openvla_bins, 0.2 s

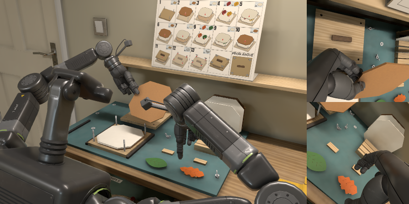R 92 139 840, 0 92 39, 34 -37 87, 63, tips 15 8 124, 24 85 126, 6 86 125, -9 40 66, -21 39 59. L -63 -38 1113, 51 69 -52, -28 -44 -85, 0, tips 15 -39 124, 24 -52 126, 6 -53 125, -10 -42 56, -22 -42 51. Base. Camera 578, -1 -92 -39

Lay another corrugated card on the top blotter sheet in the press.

128 128 128 128 128 128 166 128 128 128 128 128 128 128 128 128 128 128 128 128 128 128 105 137 122 101 113 148 0 128 128 128 128 128 128 128 128 128 128 128 128 128 128 128 128 128 128
